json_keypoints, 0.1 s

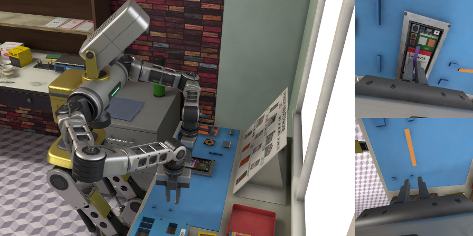R 409 -242 54, 0 0 -100, 99 13 0, 21. L 403 19 32, 0 0 -100, 1 -100 0, 8. Base. Camera 658 -1200 994, -21 82 -53, 97 26 2
{"right": {"points": [409.1, -242.7, 174.3, 388.2, -245.0, 54.4, 429.0, -239.7, 54.3]}, "left": {"points": [402.7, 18.9, 152.4, 402.8, 5.2, 32.4, 402.5, 33.1, 32.4]}, "base": [0.0, 0.0, 0.000]}

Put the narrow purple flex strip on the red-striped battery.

{"right": {"points": [409.1, -242.7, 174.3, 388.2, -245.0, 54.4, 429.0, -239.7, 54.2]}, "left": {"points": [402.7, 19.0, 150.9, 402.7, 6.7, 30.9, 402.6, 31.6, 30.9]}, "base": [-0.1, 0.0, 0.000]}
